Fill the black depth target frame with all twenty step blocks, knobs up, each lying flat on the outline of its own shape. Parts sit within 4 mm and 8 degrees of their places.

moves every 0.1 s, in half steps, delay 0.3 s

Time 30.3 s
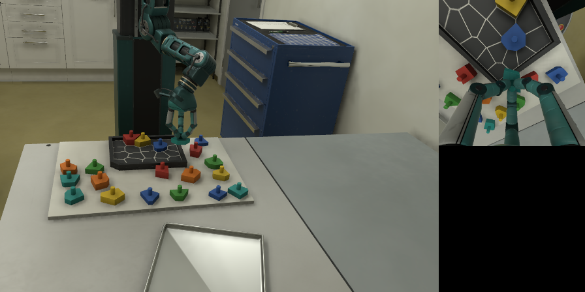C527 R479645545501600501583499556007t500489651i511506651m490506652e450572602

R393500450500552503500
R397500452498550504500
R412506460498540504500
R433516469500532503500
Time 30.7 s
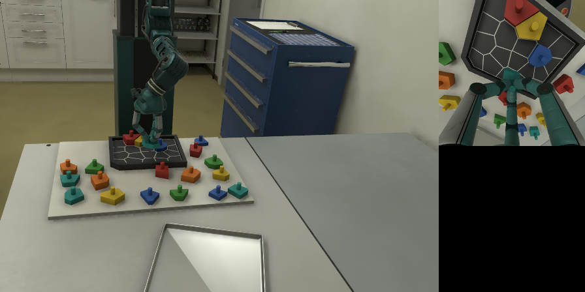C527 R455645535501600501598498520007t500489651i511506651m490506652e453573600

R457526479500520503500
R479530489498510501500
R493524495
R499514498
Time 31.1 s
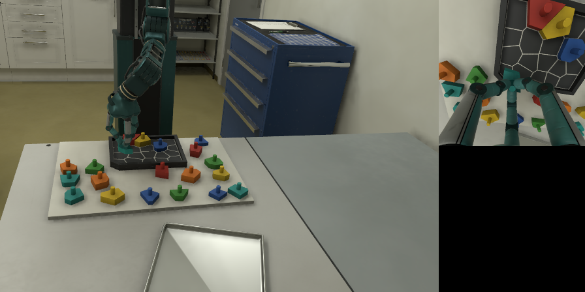C527 R438648527501600500600499492007t500489651i511506651m490506652e454572590

R500506500
hold
hold
R502504499501498504500
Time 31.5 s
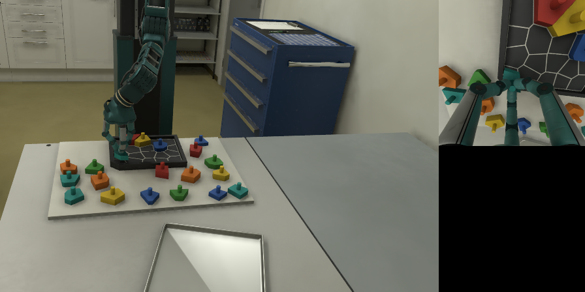C527 R436652526501600500599499489007t500489651i511506651m490506652e453572586

R503508497501496504500
R503508495501496504500
R503510497501496504500
R502512499
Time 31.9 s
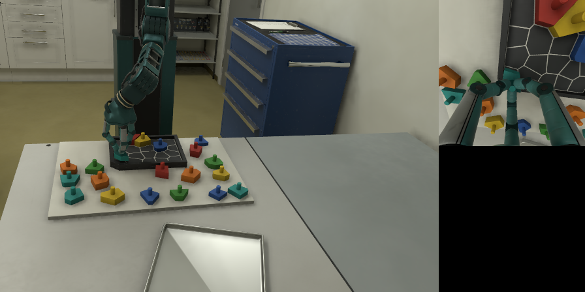C527 R437653526499600500600501491007t500489651i511506651m490506652e453572586

R500512500
R499514498
R497516497t500509495i487493492m513492492
R499512498t500503499i496497498m505497498
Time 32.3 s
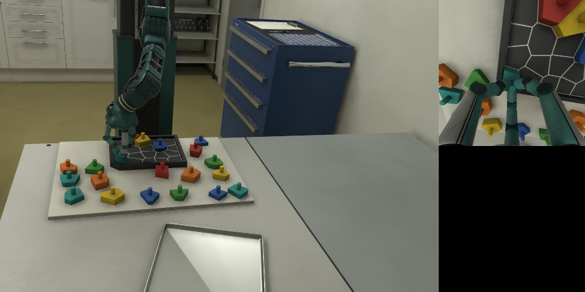C527 R437655525497600501600503493007t500489651i511506651m490506652e454571584

R500508497t500499500i501500500m499500500
Rt500499500m498501500
Rt500498500i501501500m498501500
Rt500498500i501501500m498501500
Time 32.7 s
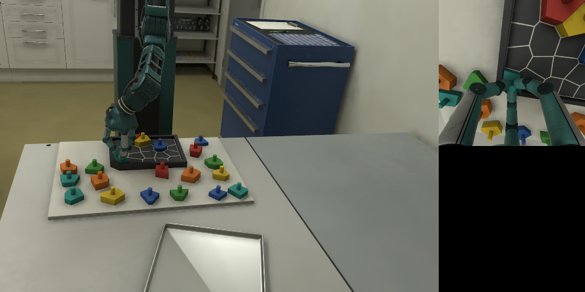C527 R437657525497600500600503493008t500488652i512507651m490506651e454571583

Rm498501500
hold
R500492500499500496500i500500499
R500480500499500493500t500498499i501501499m498501500
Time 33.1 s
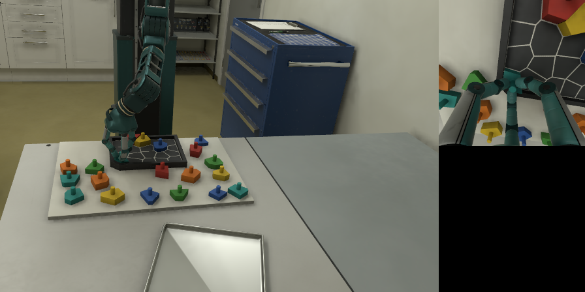C527 R437658525497600501600503493013t500486652i514508652m488507652e454571582

R497466497499498496500t500498500
R496458490499494498500i501500500
R491470468500484500500t500498501i501500501m498501501
R484486442500472500500m498501501
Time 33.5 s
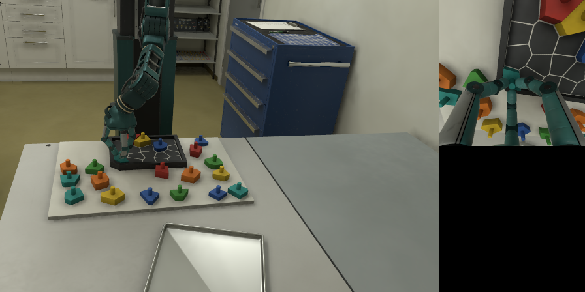C527 R437655525500600500600500493016t500484651i515508651m486508651e454571584

R477496416500460500500t500498501i501501501
R471500403501452502500
R472500407500454500500
R477502425500464500500
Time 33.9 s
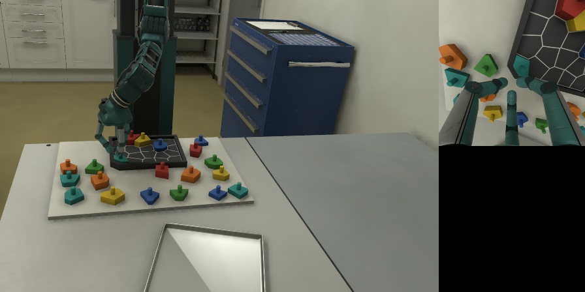C527 R434650516500600499600500509020t500482652i516509652m484509652e453571581

R486506454498476501500
R496510477497488500500
R500510494
R500506497
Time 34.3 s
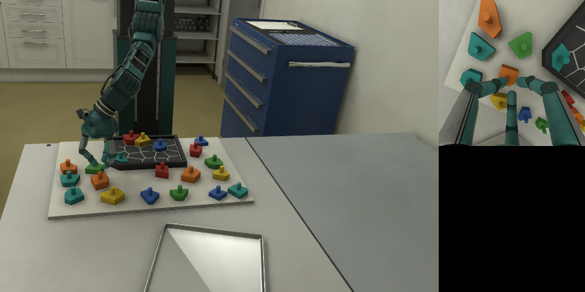C527 R428650497500600501592500539021t500481653i516509652m484509652e450566565

R500504500
hold
hold
hold
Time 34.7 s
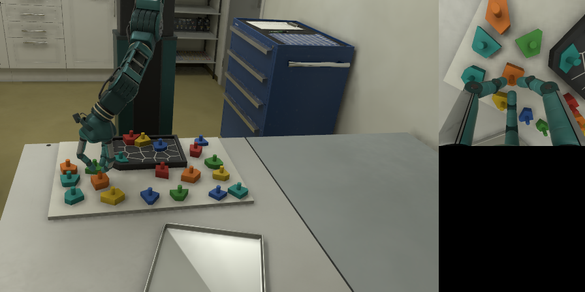C527 R428652495500600500591500542021t500481653i516509652m484509652e450564561

R500508500
R502518499
R500522497
R500520497t500503500i498499500m502499500
R500514500t500505500i496498500m504498500
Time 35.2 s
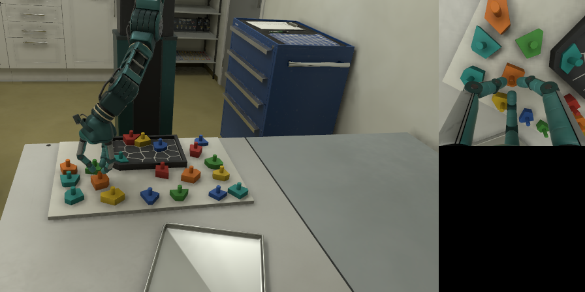C527 R428654496500600500591500542021t500481653i516509652m484509652e450564561

R501508502t500506500
R501504502t500505500i496498500m504498500
Rt500501500i496498500m504498500
R500500500t500503499i498499499m503499499
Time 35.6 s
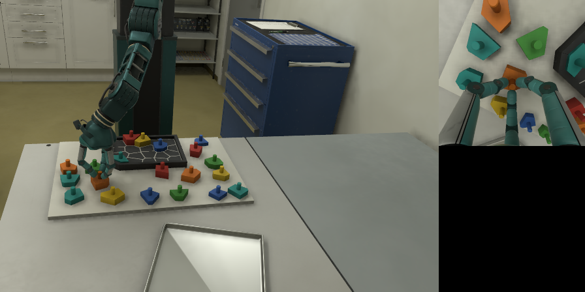C527 R428657495500600500591500542015t500485653i514508652m486508652e449561557

Rt500507497i493496496m506496496
Rt500510494i489494493m510494493
Rt500511494i488493492m511493492
R500492500i488493493m511494494
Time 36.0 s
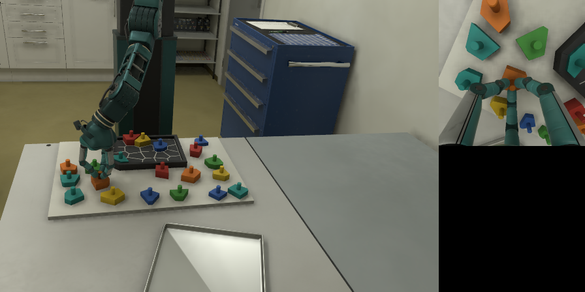C527 R428658495500600500591500542010t500487653i512507653m489506652e449561556

R500480500500504500500
R504466505500514500500t500509495
R509456508500528500500
R515466514501548502500t500510495i488493493m511493493
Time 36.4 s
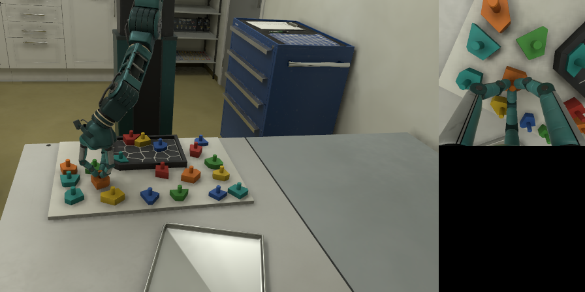C527 R428657495500600500591500541008t500489652i511507651m490506651e449562557

R520484517500564500500t500512494i486492492m513492492
R524496519500574500500t500513493i484491490m515491490
R526500520502582499500t500514493i483490489
R527500522502584499500
